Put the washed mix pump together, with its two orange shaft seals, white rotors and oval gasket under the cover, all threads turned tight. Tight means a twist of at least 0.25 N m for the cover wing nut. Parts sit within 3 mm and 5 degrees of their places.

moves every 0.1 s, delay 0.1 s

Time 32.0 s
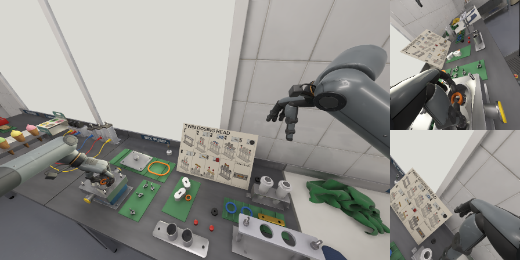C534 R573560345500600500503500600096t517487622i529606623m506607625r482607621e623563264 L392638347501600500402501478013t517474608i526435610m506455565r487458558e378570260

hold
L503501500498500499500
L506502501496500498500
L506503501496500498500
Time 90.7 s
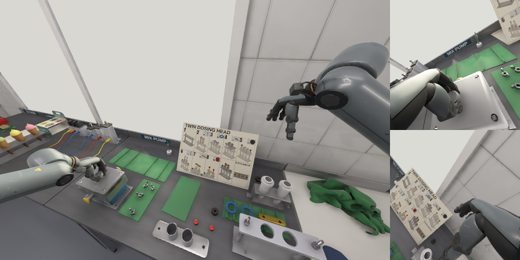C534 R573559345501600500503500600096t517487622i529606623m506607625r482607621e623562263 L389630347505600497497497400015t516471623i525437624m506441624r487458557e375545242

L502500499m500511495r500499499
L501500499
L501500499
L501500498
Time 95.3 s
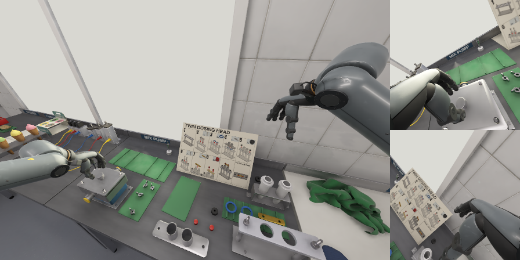C534 R573559345500600500503499600096t517487622i529606623m506607625r482607621e623562264 L389621348505600497497497400045t517484623i526423625m506423625r487460567e377536243

hold
hold
L500500500
hold
hold
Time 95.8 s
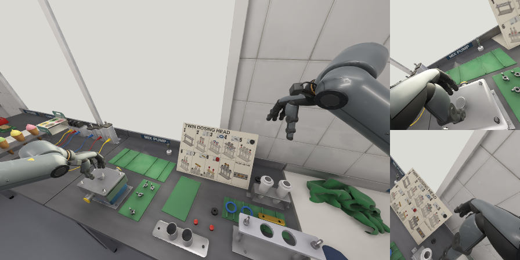C534 R573559345500600500503500600096t517487622i529606623m506607625r482607621e623562264 L389621348505600497497497400045t517484623i526423625m506423625r487460567e377536243

R500497500e500497500 L500496501e500498500
R500489500e500489500 L500489500e500490500
R500481500e500482501 L500481500e500481500
R500476499e500478501 L500476500e501476500
R500475499e499477502 L500475499e502475500
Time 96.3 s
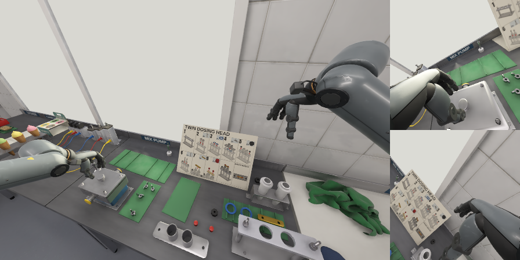C534 R573559345501600500503500600096t517487622i529606623m506607625r482607621e623562264 L389621348505600497497498400045t517484623i526423625m506423625r487460567e377536242

R500478500e500480501 L500478499e501478500
R500483500e500482499 L500482501e499483500
R500490500e501486497 L500491500e497491500
hold
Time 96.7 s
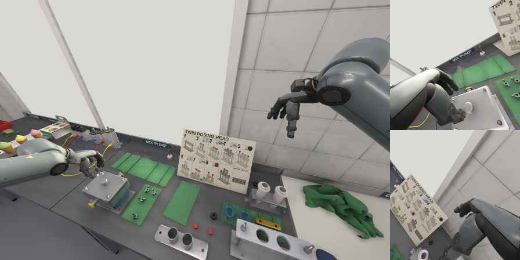C534 R573558345500600501503499600096t517487622i529606623m506607625r482607621e623561264 L389620348505600497497497400045t517484623i526423625m506423625r487460567e377535243

hold
hold
hold
hold
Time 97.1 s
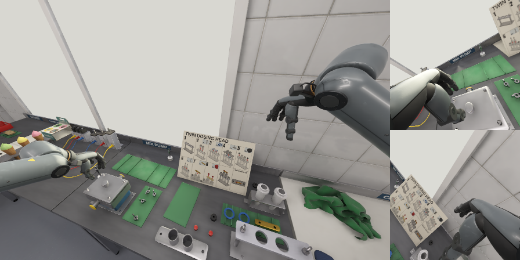C534 R573560345501600500503499600096t517487622i529606623m506607625r482607621e623562264 L389622348505600497497497400045t517484623i526423625m506423625r487460567e377537243

L500499500t500501501i500498501m500501499
Lt500508502i501491502m500513493
Lt500518501i502481501m500528477
Lt500524499i502478499m500527463
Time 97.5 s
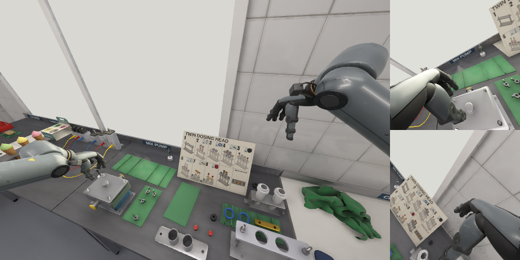C534 R573560345500600500503499600096t517487622i529606623m506607625r482607621e623562264 L389622348505600497497497400049t517489625i527416626m506432620r487460567e377537243

Lt500520497i502482497m500517462
Lm500506479
Lm500503492
Lm500501495
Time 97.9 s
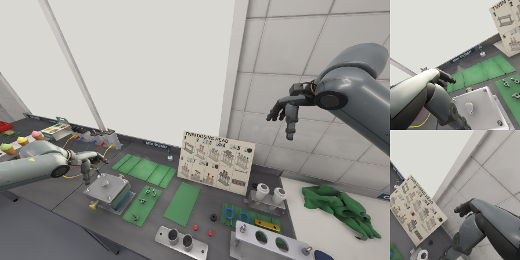C534 R573560345500600500503500600096t517487622i529606623m506607625r482607621e623562264 L389621348505600497497497400070t517512622i529395624m506456580r487460567e377537243

R500500500 Li500501500
L505503497t500495501i499506501
L513508492t500489502i499511501
L522516487499501501500t500490501i499514501
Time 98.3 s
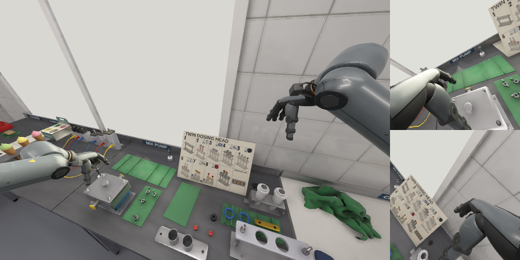C534 R573560345501600500503500600096t517487622i529606623m506607625r482607621e623562264 L390622347505600497497498400065t517509623i529399625m506456575r487460567e377536243

L530522483499501502500t500488500i499513500
L534527480499500502500t500489500i499512500
L535530480499501502500t500488500i499511500
L534532480499501503500t500486500i499512500e491535496
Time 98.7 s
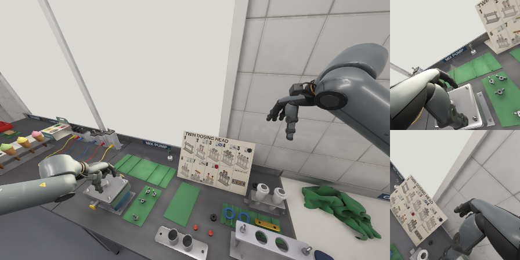C534 R573560345500600500503500600096t517487622i529606623m506607625r482607621e623562264 L403632339502600495496496400042t517495624i527416625m506456575r487460567e376538242

L533532481499501503500t500488500i499512500
L532533482499501503500t500491500i499512500
L532534481499501503500t500493500
L529535483499501503500t500492500i500506500
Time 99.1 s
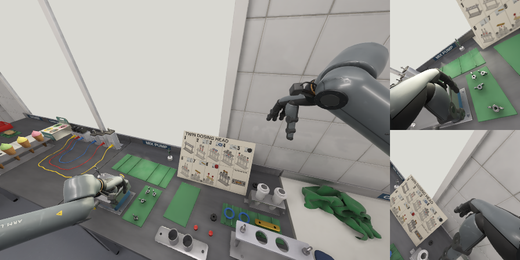C534 R573559345500600500503500600096t517487622i529606623m506607625r482607621e623562264 L417646331497600494495494400021t517481624i525431625m506456575r487460567e373556240

L525536486t500497500i500502500
L517532490499500502500t500493498i499511497m500500498r500500499
L508525494t500498500i500501500m500500499r500500501
L503515498t500497499i500503499r500500501
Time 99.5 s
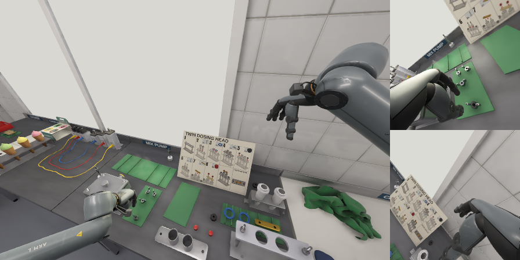C534 R573559345500600500503500600096t517487622i529606623m506607625r482607621e623562264 L426662326494600492495492400009t517473623i525440624m506456574r487460566e375579238

Lt501488498i499510497m500500498r500500498
L500501500t500499501i500498501m500500501r500500499
Lt500498500i500500501m500500501
Lt500504501i501492502r500500501
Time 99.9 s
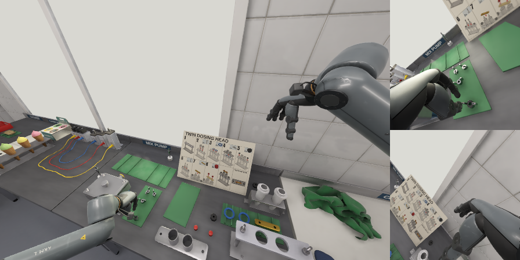C534 R573559345500600500503499600096t517487622i529606623m506607625r482607621e623562264 L427663326494600492495492400005t517469623i525440624m506456574r487460566e376580238

L499505500t500502500
L499515500
L499520500
L499518500
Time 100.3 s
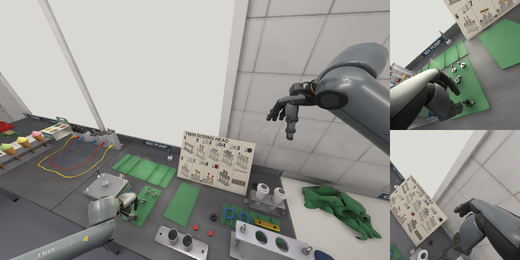C534 R573559345500600500503500600096t517487622i529606623m506607625r482607621e623562264 L426669326494600492495492400008t517471623i525436625m506456575r487460566e377584238

L500512500
hold
hold
Li500501500
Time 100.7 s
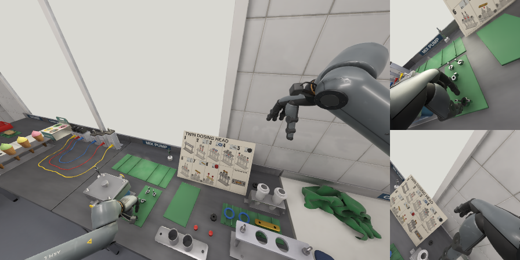C534 R573559345500600500503499600096t517487622i529606623m506607625r482607621e623562264 L426672326494600492495492400008t517471623i525436625m506456575r487460566e378587238

Lt500496501i500505500
hold
Lt500496500i500505500
Lt500494500i500505500
Li500505500
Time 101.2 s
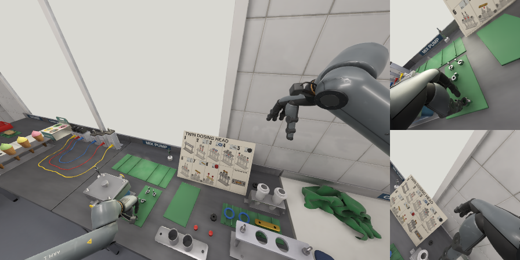C534 R573559345500600500503500600096t517487622i529606623m506607625r482607621e623562264 L426672326494600492495492400002t517467624i525441625m506456575r487460566e378587238

Lt500495500i500506500
Lt500494500i500506500
Lt500497499i500504499
Lt501493497i500507496m500500498r500500499
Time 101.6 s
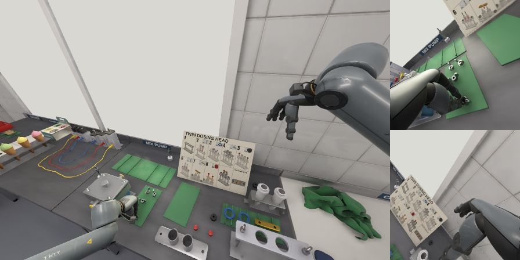C534 R573559345500600500503499600096t517487622i529606623m506607625r482607621e623562264 L426672326494600492495492400000t517463624i524447626m506456575r487460566e378587238

Lt501489496i499509495m500500497r500500497
Lt502489496m500500497
Lt502489497i499510496m500500497r500500497
L500494500i499511496m500500497r500500497
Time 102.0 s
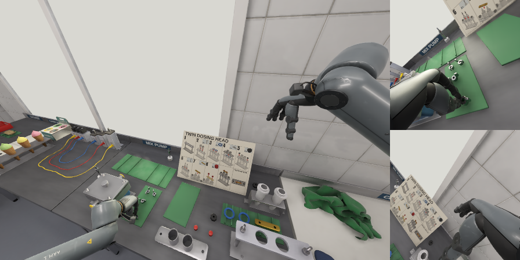C534 R573559345500600500503500600096t517487622i529606623m506607625r482607621e623562264 L426672326494600492495492400000t516460623i524447625m506456572r487460564e378587238

L499484500t502491497m500500497r500500497
L497476502500504500500m500500497r500500497
L495471505500509500500e490465507
L490468508500514500500m500500497r500499497e490453510
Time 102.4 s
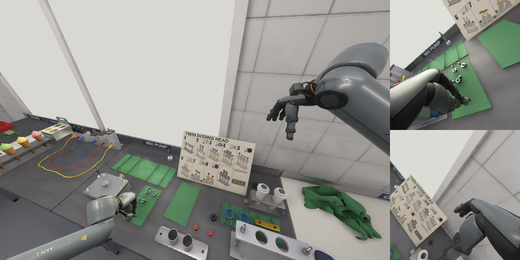C534 R573559345500600500503499600096t517487622i529606623m506607625r482607621e623562264 L426665326493600493491492401000t516460623i524447625m506456568r487460560e376582238

L483465511500517500500
L477464512500519500500t503490497m500500497
L474465512499519499500m500499498r500499499
L472467511499517499500
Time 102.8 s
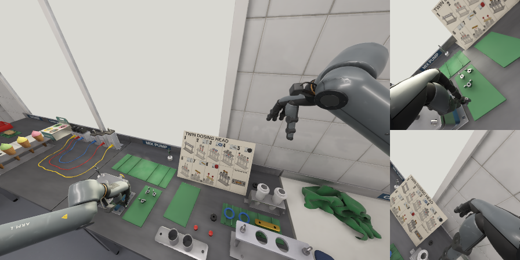C534 R573559345501600500503500600096t517487622i529606623m506607625r482607621e623562264 L418650331491599495466492406000t516461623i524447625m506456564r487459557e373559242

L473469509500515500500
L474472507500514500500
L476476506500512500500
L479482505499509500500
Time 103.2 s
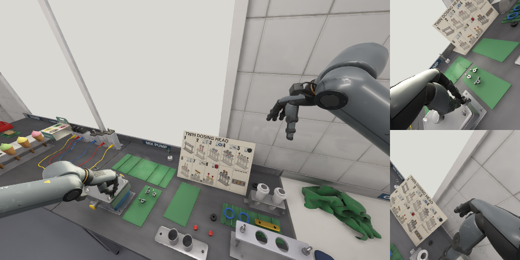C534 R573559345500600501503499600096t517487622i529606623m506607625r482607621e623562264 L405636335490600498444493417000t516460623i524447625m506455564r487458557e376540243

L486494503499505500500
L492504501
L497505500
hold
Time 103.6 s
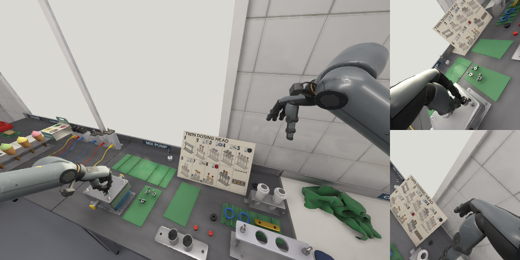C534 R573559345500600500503500600096t517487622i529606623m506607625r482607621e623562264 L400635336490600498441492420000t516460623i524447625m506455564r487458557e376540243

hold
L500504497501500497500
L499507495503500495500
L498509493504500495500
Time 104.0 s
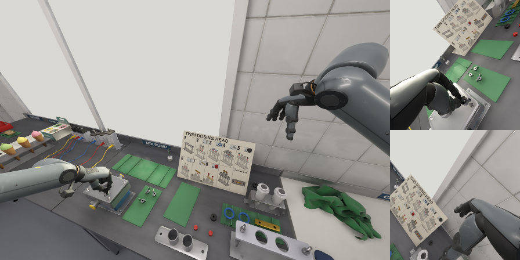C534 R573559345500600500503500600096t517487622i529606623m506607625r482607621e623562264 L400637335494600499441496420000t516460623i524447625m506455564r487458557e376540243

L497508494504500495500
L498507498502500496500
L500507501501500498500
hold
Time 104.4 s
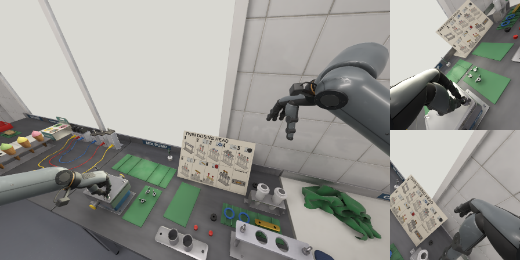C534 R573559345500600501503499600096t517487622i529606623m506607625r482607621e623562264 L400640334499600503441502420000t516460623i524447625m506455564r487458557e376539243

hold
L500500500
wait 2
L499502501t504490497i499512495r500499499
L499504502
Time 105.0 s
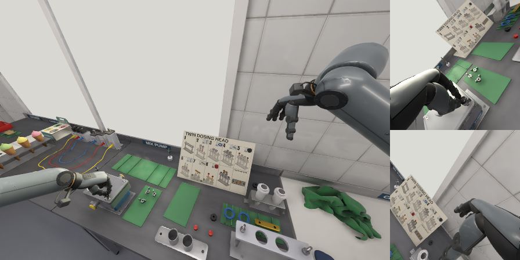C534 R573559345500600500503499600096t517487622i529606623m506607625r482607621e623562264 L400641334500600504441503420000t516460623i524447625m506455564r487458557e376541243

L499505502
L500505501
L500505499
L500504499
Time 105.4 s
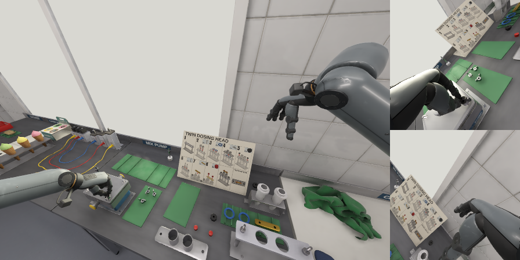C534 R573559345500600500503500600096t517487622i529606623m506607625r482607621e623562264 L400643335500600503441503420000t517461623i524447625m506455564r486457556e375543244

hold
hold
hold
Lt502495499i500506498
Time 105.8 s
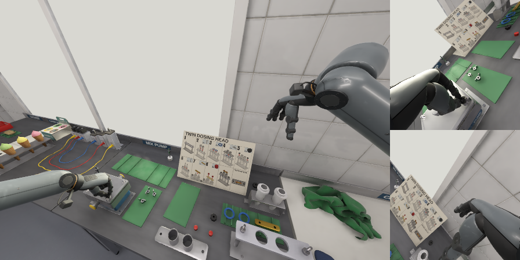C534 R573559345500600500503500600096t517487622i529606623m506607625r482607621e623562264 L400644335500600503441503420000t517461623i524447625m506455564r486457556e375544244

Lt500499500i500501500
Lt500501500i500499500
Lt500501500i500499500
Lt500502499i500498499
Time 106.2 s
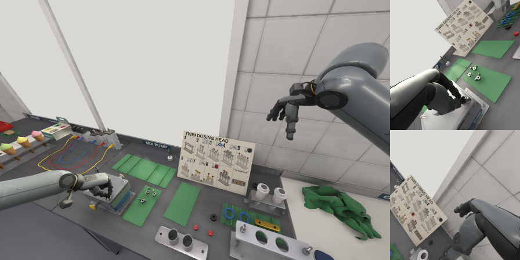C534 R573559345500600500503500600096t517487622i529606623m506607625r482607621e623562264 L400644335500600503441503420000t516462624i524446625m506455564r486457556e375544244

Lt500503500i500497500
Lt501507500i501493500m500501504r500501504
Lm500500506r500503506
Lm500500506r500502507
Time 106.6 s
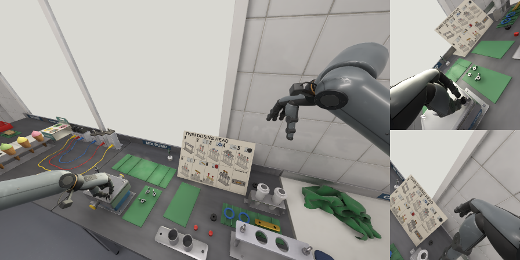C534 R573559345500600500503499600096t517487622i529606623m506607625r482607621e623562264 L400644335500600503441503420000t516466624i524442625m506455565r486457557e375544244

Lm500500506r500501506
Lm500501505r500500504
Lr500500503
Lm500500502
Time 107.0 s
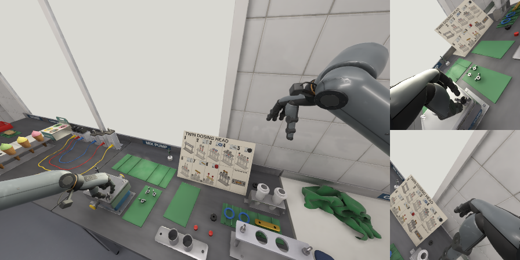C534 R573559345500600500503500600096t517487622i529606623m506607625r482607621e623562264 L400644335500600503441503420006t517470624i525438625m506456573r487460565e375544244

hold
L500495500
L500485500
L504480501
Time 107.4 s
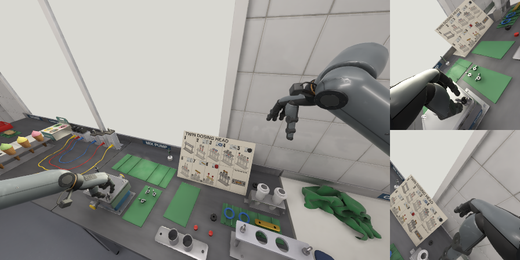C534 R573559345501600500503500600096t517487622i529606623m506607625r482607621e623562264 L400642335500600503441503420006t517470624i525438625m506456575r487460567e375543244

L510481503
L518490506499499501500
L527501511498499502500
L534511516498498502500
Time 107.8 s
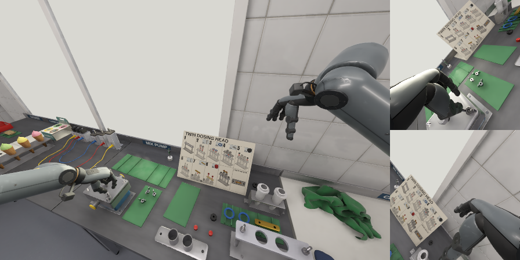C534 R573559345500600501503499600096t517487622i529606623m506607625r482607621e623562264 L405636337498600502441501419006t517470624i525438625m506456575r487460567e376539243

L538519519499498502500
L540524520499498502500
L539525522499497503500
L538526522499497503500
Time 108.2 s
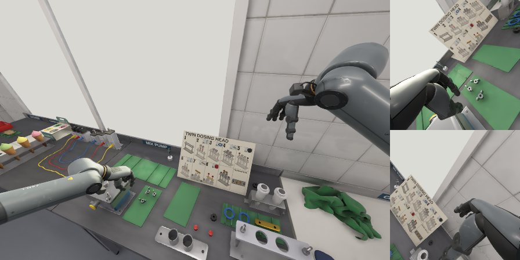C534 R573559345501600501503499600096t517487622i529606623m506607625r482607621e623562264 L421644345495600499443497418006t517470624i525438625m506456575r487460567e374558249

L538526522499498502500
L536526520499498502500
L533526518499498502500
L525524513500499502500
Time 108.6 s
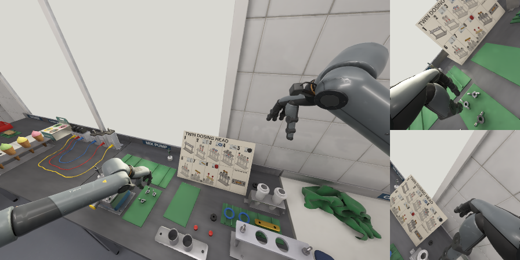C534 R573559345501600501503499600096t517487622i529606623m506607625r482607621e623562264 L437655354492600497447493416006t517470624i525438625m506456575r487460567e380580260

L514520507
L504514502
L501506500
hold
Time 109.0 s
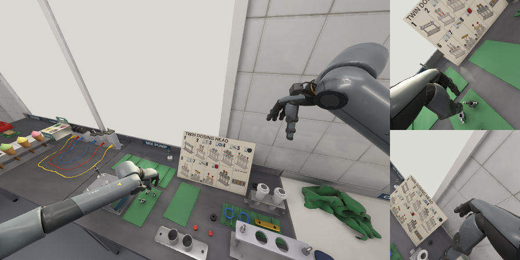C534 R573559345500600500503499600096t517487622i529606623m506607625r482607621e623562264 L442663357491599496447492415006t517470624i525438625m506456575r487460567e386589265

hold
hold
L501509499t500502500i500498500
L501519498
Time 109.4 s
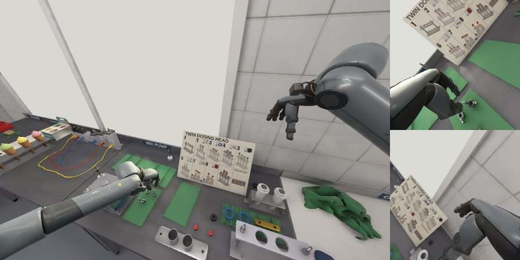C534 R573559345500600500503500600096t517487622i529606623m506607625r482607621e623562264 L442663357491600497447492415006t517470624i525438625m506456575r487460567e386589265

L501521498
L500517500
L500509500
L500503500
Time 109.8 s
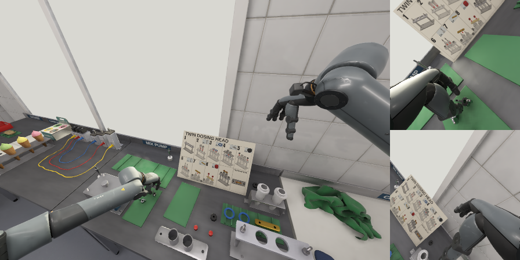C534 R573559345500600500503500600096t517487622i529606623m506607625r482607621e623562264 L443671357491600496447492415009t517472624i525436625m506456575r487460567e389593265

L500500500
hold
Lt500497500i500504500
Lt500494500i500506500
Li500506500
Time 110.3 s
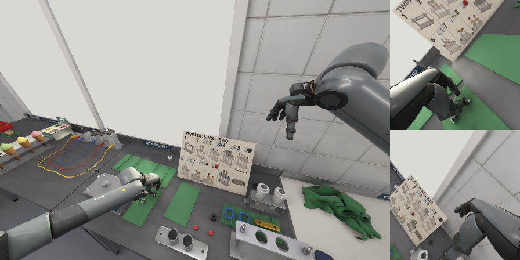C534 R573559345500600500503500600096t517487622i529606623m506607625r482607621e623562264 L443672357491600497447492415007t517470624i525438625m506456575r487460567e389594265

Lt500495500i500506500
Lt500495500i500506500
Lt500495500i499507500
Lt500495500
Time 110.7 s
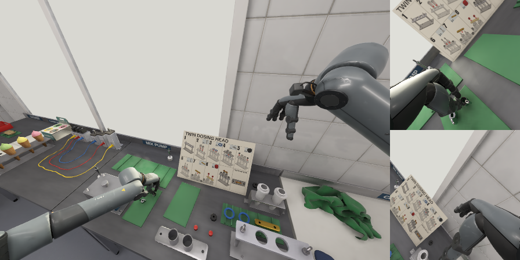C534 R573559345500600500503499600096t517487622i529606623m506607625r482607621e623562264 L443671357491600497447492415000t517464624i524445626m506456575r487460567e389594265

Lt500497499i499504498
Lt501494497i499508496m500500498r500500498
Lt502490496i499511495m500500497r500500497
Li499510496m500500497
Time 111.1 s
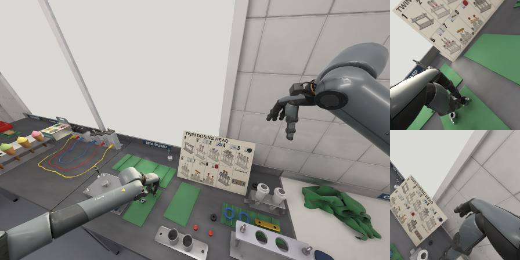C534 R573559345500600500503500600096t517487622i529606623m506607625r482607621e623562264 L443672357491600497447492415000t516463623i524448625m506456574r487460565e389594265

Lm500500497r500500497
L500498500m500500497r500500497
L500489500m500500497r500500497
L497478501m500500497r500500497
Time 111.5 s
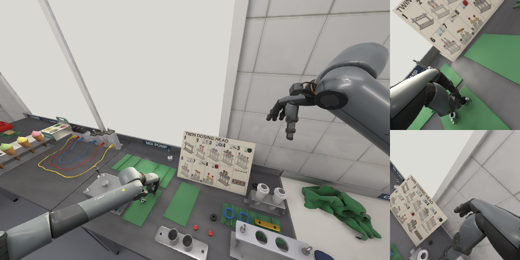C534 R573559345500600500503500600096t517487622i529606623m506607625r482607621e623562264 L443670357491600497447492415000t516462623i524448625m506456569r487460561e388593265

L490467503500501500500
L481461504500502500500m500500497r500499497
L472460504500502500500
L466464502499503500500m500500497
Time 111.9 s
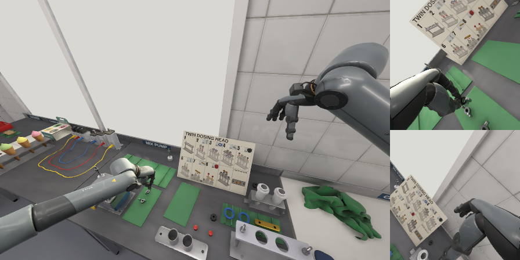C534 R573560345500600500503500600096t517487622i529606623m506607625r482607621e623562264 L435655358490600497446492416000t516462623i524448625m506456566r487459558e382582264

L463464502499503500500m500499498r500499499
L462466501500503500500
L462468500500502500500
L463470500500502500500
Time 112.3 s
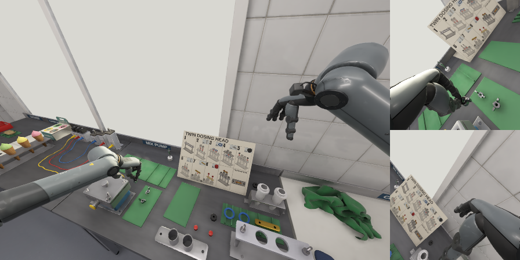C534 R573559345500600500503500600096t517487622i529606623m506607625r482607621e623562264 L421642358490599498442492419000t516462623i524448625m506455564r487458557e378571261

L469476500e496478494
L476485500499501500500e498485497
L485497500e499494498
L492506500
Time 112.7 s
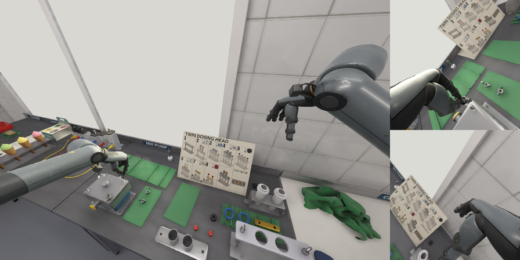C534 R573560345500600501503499600096t517487622i529606623m506607625r482607621e623562264 L409633358490599498441492420000t516462623i524448625m506455564r487458557e376562257

hold
L499502500
hold
hold
